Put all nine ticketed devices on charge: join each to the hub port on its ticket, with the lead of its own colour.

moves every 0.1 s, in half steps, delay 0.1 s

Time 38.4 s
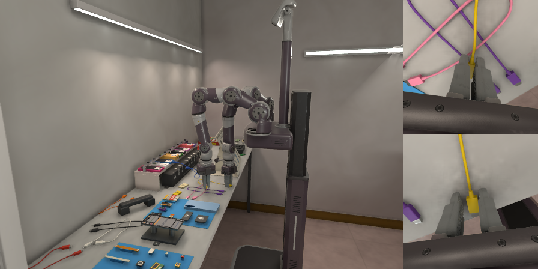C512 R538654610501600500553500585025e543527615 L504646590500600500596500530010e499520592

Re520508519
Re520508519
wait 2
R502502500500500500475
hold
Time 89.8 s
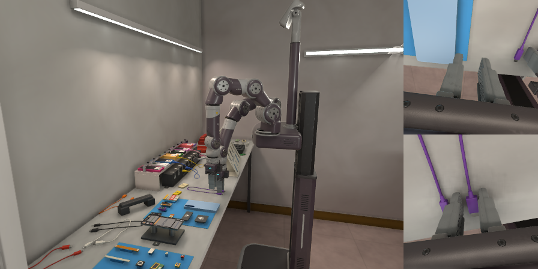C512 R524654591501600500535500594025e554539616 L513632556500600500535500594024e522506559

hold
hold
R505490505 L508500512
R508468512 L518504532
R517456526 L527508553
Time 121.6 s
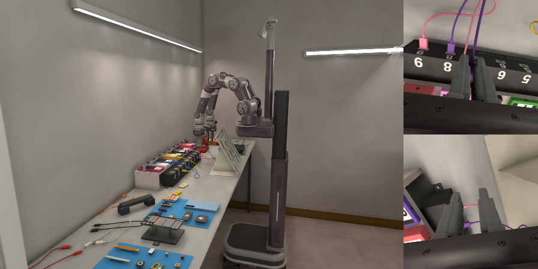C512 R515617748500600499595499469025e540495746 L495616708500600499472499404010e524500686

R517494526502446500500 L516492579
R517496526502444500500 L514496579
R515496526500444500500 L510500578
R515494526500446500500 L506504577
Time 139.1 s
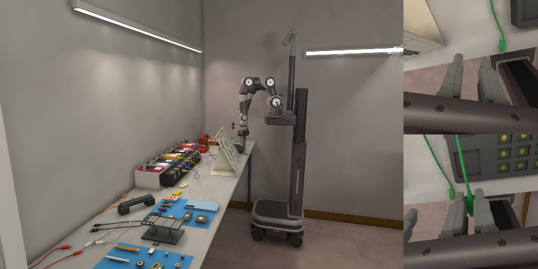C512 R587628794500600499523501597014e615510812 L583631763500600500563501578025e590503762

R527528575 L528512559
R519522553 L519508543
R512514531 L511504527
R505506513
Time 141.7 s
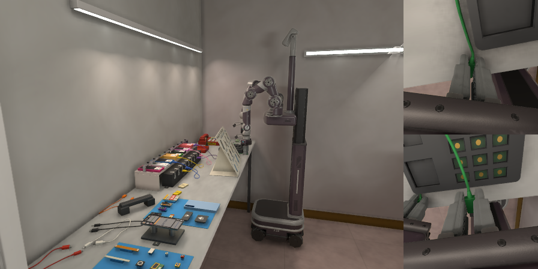C512 R591633809501600500526500597014e612510820 L591652778500600500563500577010e599526776

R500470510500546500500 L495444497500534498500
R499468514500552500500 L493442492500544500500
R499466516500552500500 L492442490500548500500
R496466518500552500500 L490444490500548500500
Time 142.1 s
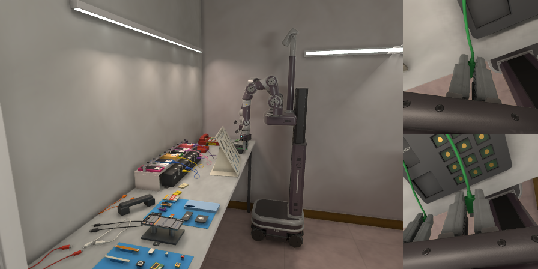C512 R591627811500600500556500583014e614505823 L589641777499600500579500561011e599515774

R492466517500552500500 L490444488498548500500
R489466514500552500500 L492444488498546500500
R481466512500552500500e506488510 L494444490500548498500e502450490
R477468509500554500500e506492510 L493444494500548498500e506450493
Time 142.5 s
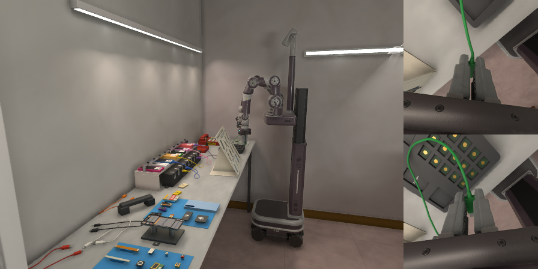C512 R588620815500600499584500555014e616500827 L587629774499600500596501529010e602504771

R474468505500554500500 L494446499498548500500
R475468501500552500500 L493446503498548500500
R477466495500552500500 L490446508500548500500
R479468491500552500500 L485448511500546500500
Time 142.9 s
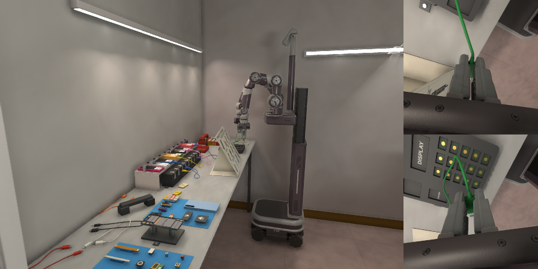C512 R583613816500600499598500517014e617497829 L585617773500600500600500493010e606493770

R482470490500552500500 L479450514500546500500
R484470490500552500500 L472452514500546498500
R484470490500552500500 L466454513500546498500
R486472491500554500500 L460456514500548500500
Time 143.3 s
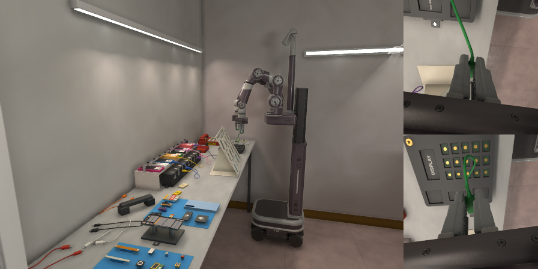C512 R578607813500600500597500478014e617494829 L580606776500600500591500459010e610487769

R485472493500554500500 L456460513500548500500
R483476492500552500500 L452466512500546500500
R481480492498552502500 L450472512500546502500
R477486493498552502500 L448478511500546502500
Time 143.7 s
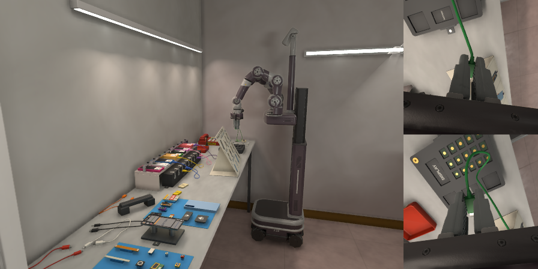C512 R574601811500600500581500441014e618493829 L570598778501600500571500430010e609484770

R475494494500554500500 L447488509500546500500
R472502496500554500500 L445498508500546500500
R472508498500552500500 L445506507500546502500
R472512498500552502500 L450514505500548502500
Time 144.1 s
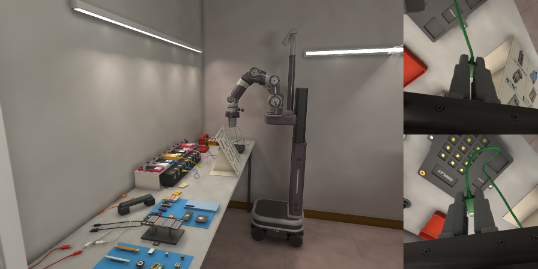C512 R568600810500600500551500414014e615495829 L558595780501600500542499409010e603486771

R475514501500552502500 L452518506502548502500
R475516501500552502500 L454524504502546502500
R475518501500552502500 L456528505500546502500
R475518501500550500500 L460530506500544502500
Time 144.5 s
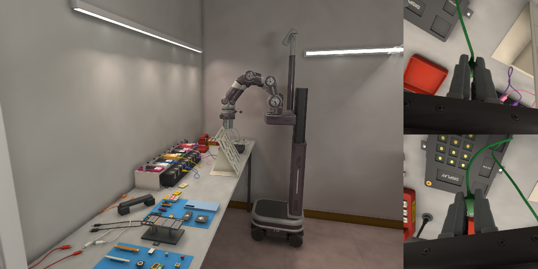C512 R562603809500600500513500401014e611500828 L546599781501600500507500400010e594493772

R477514503498548500500 L466526505500538502500
R481510502500540502500 L474520505500530502500
R487506501500528502500 L485514503500522502500
R494502501500514502500 L493508503500514502500
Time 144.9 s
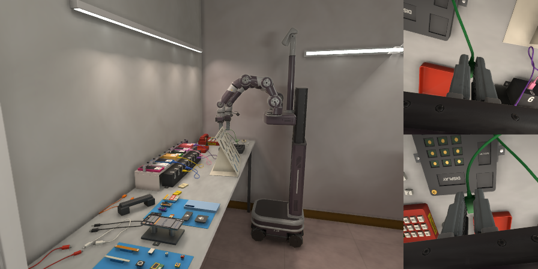C512 R556607810500600500478500402014e607506828 L538606781501600500478500402010e587500773

R500500502500506500500
hold
L502498500
hold
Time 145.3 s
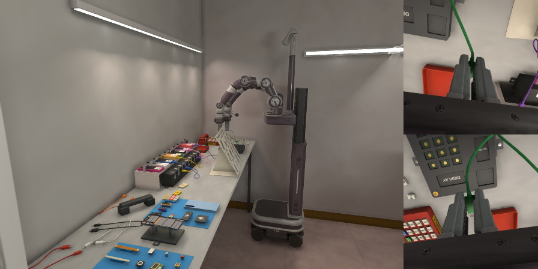C512 R555608810500600500471500404014e606507828 L537607782500600500472500404010e586501773

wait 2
B501504500
B504512500
B506521500
B509528500
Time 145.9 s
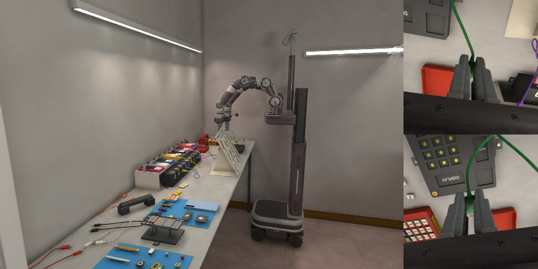C512 R554607809500600500471500404014e605507826 L536607780500600499472499404010e584501771

L497500493502500498500 B511536499
B513543499
B515549500
B517554500
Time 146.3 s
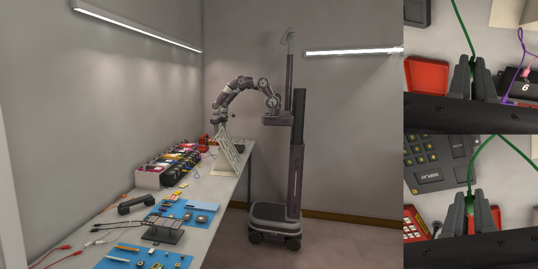C512 R545608795500600500471500404014e596507813 L526607767500600500472500404010e575501758

B518559499
R500498498 B519562499
B520565500
B520566500
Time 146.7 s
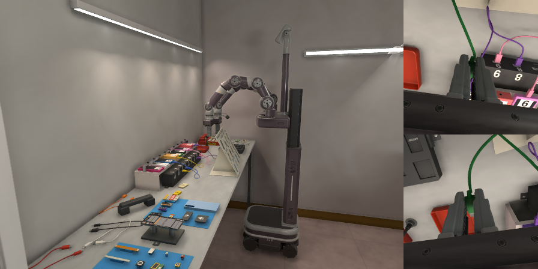C512 R530608774500600500471500404014e581507791 L511607746500600500472500404010e560501737

B520566499
B520565499
B520564499
B519561500
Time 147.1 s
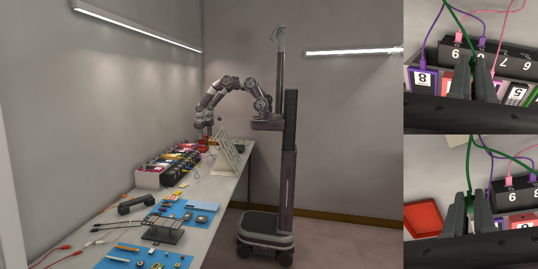C512 R512608749500600500471500404014e564507767 L494607721501600500472500404010e543501712

B518556500
B516551500
B514546499
B512539499
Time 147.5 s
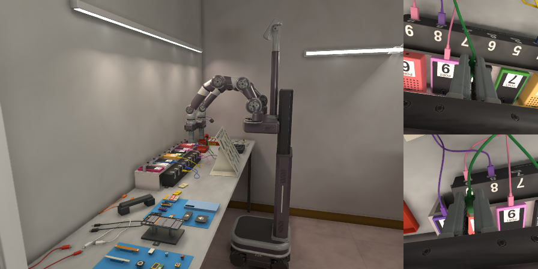C512 R497608727500600500471500404014e549507746 L478607699501600500472501404010e528501691

B510532500
B507524500
B505516500
B502508500
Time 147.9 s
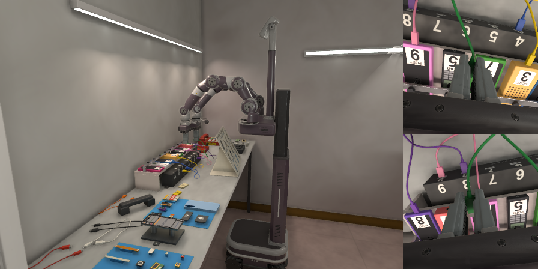C512 R488608715500600500471500404014e540507733 L470607687501600500472501404010e519501678

hold
hold
hold
hold
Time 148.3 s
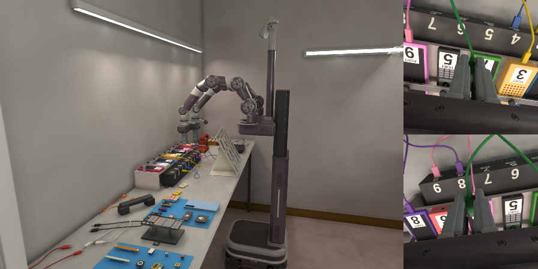C512 R487607714500600500471500404014e539507731 L469607686500600500472500404010e518501677

hold
hold
hold
hold
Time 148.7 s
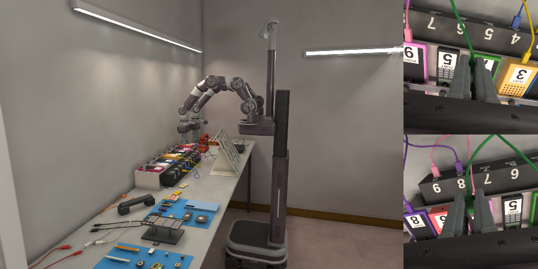C512 R487608713500600500471500404014e539507731 L469607685501600500472500404010e518501676

R508520493 L509524488
R512546484 L513552470
R516566475 L513568458
R517576471 L515570458
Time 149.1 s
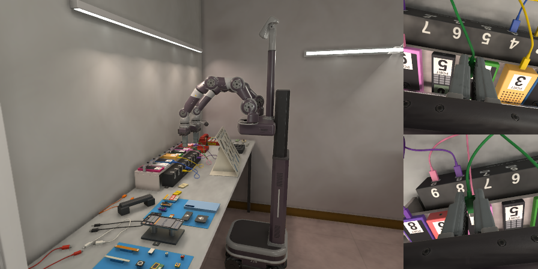C512 R489613712500600500470500404014e538510730 L470613682501600500472500404010e516504675

R519582469 L506556473
R520582472 L497536487
R517576477 L495514497
R512566482 L500502502
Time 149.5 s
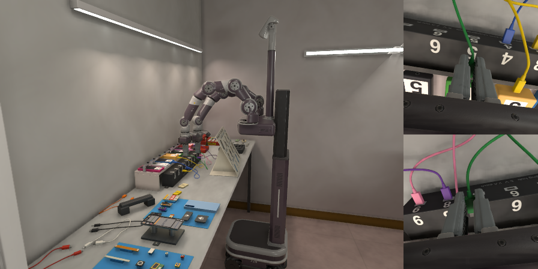C512 R492630705500600501470501404014e536523724 L471625676501600500472501404010e512512672

R508548490
R507532497
R504514501
R502504500500498500500
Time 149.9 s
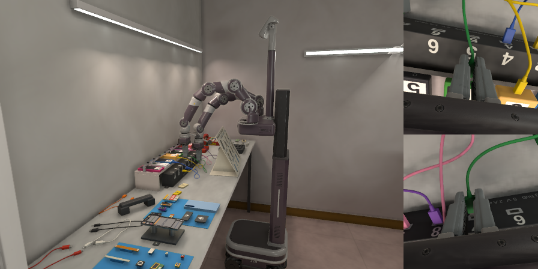C512 R493642702500600500470500404014e535532722 L470626676500600500472500404010e512513672

hold
hold
hold
R500498502
R497498503
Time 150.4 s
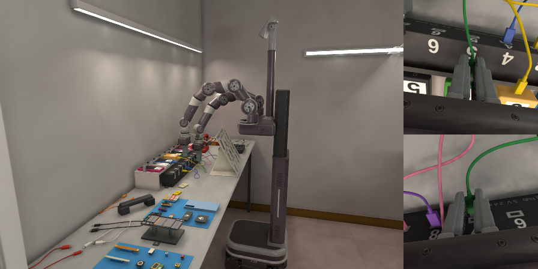C512 R493643702500600501471501404014e535533722 L470626676501600500472500404010e512513672

R495498503
R489498506
R480498508
R486498507
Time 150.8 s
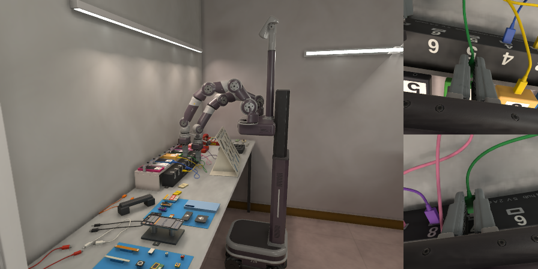C512 R491643703500600501471501404014e535534722 L470626676501600500472500404010e512513672

hold
hold
hold
R493498505
R490498506
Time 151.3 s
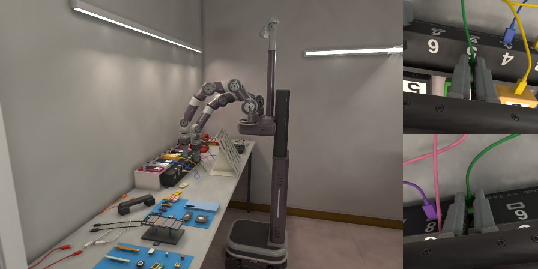C512 R490643703500600500471501404014e534535723 L470626676500600500472500404010e512513672

R489498506
R487498505
R495498503
R502498502499500504500
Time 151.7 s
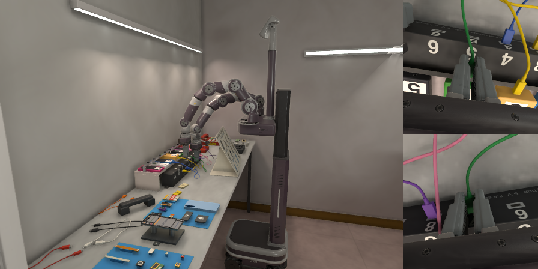C512 R490643703502600500471501404014e534536723 L471626676500600500472500404010e512513672

R504498501
hold
hold
R503496503500500500510
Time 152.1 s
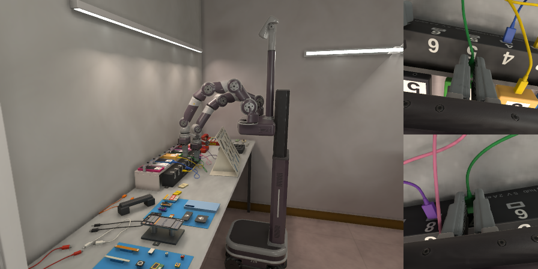C512 R490643703500600500471500404014e534535723 L470626676501600500472500404010e512513672

hold
hold
hold
R502494500
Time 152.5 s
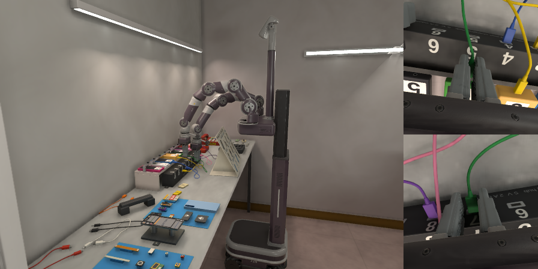C512 R490642704500600500471500404024e534535723 L470626676501600500472500404010e512513672

R502472498
R504444501
R504420501
R505408503
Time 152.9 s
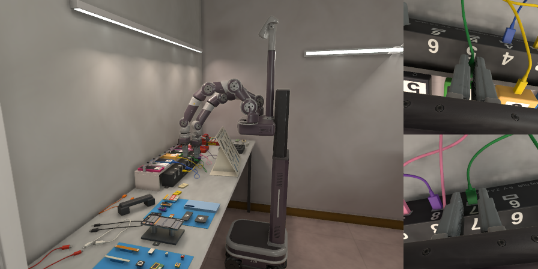C512 R490634704500600500471500404024e535529723 L470626676501600500472500404010e512513672

R522416521
R540436543
R550456554
R552470554
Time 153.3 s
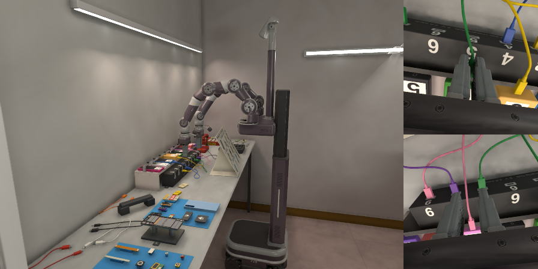C512 R495619709500600500471500404024e539512727 L470626676501600500472501404010e512513672

R542480544
R528486531
R515492516
hold
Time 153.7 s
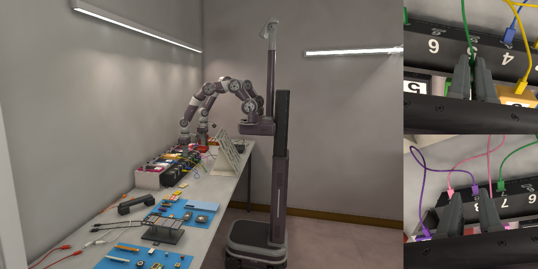C512 R502615717500600500471500404024e543503732 L470626676501600500472500404010e512513672

hold
L500498502500498500500
L495498503
L487498505
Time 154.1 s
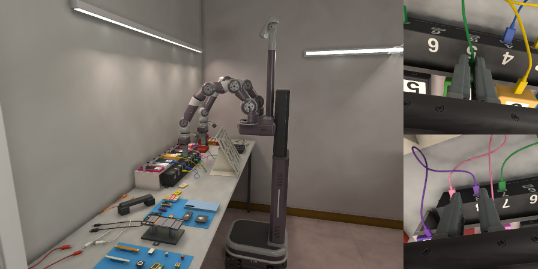C512 R503615717500600500471500404024e544503732 L470626676501600500473501404010e512513672

L482498506
R502498502 L487498505
hold
hold
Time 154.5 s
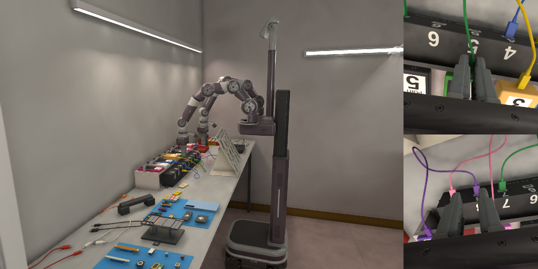C512 R503615718500600500471500404024e544503732 L468626677502600500472501404010e510515672

hold
L493498505
L489498504
L489498506
hold
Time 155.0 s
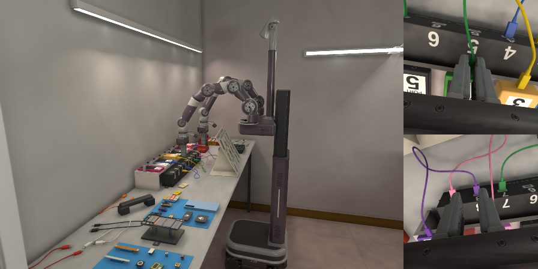C512 R503614717500600500471500404024e543503732 L468626677502600500472501404010e510515673

L495498503
L502498500
L504498499
L504498499500500502500
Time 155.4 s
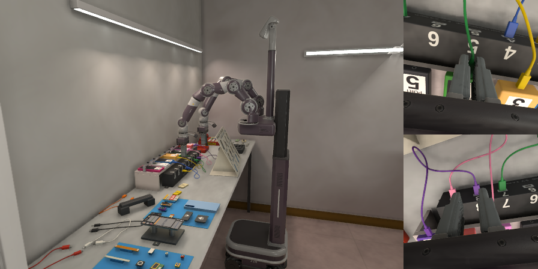C512 R502615718500600500471500404024e543503732 L468626677501600500472501404010e510514672

hold
hold
L504498501500500500515
hold
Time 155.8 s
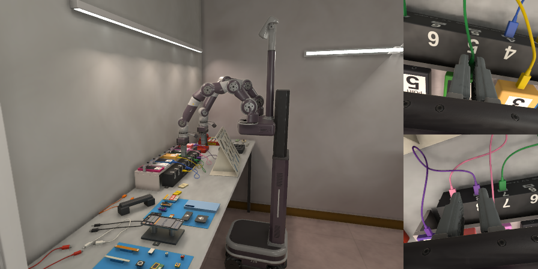C512 R503615718500600500471500404024e544503732 L468626677500600500472500404010e511514672

hold
hold
L506484501500496500500
L511460498500490500500
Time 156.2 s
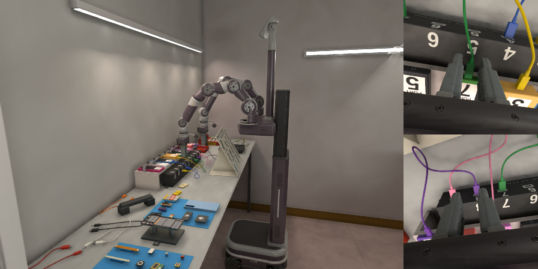C512 R503615718500600500471500404024e544503732 L468626676500600500473500404025e511514672

L508444500500476500500
L494442507500462500500
L477460513500454500500
L461490518500454498500
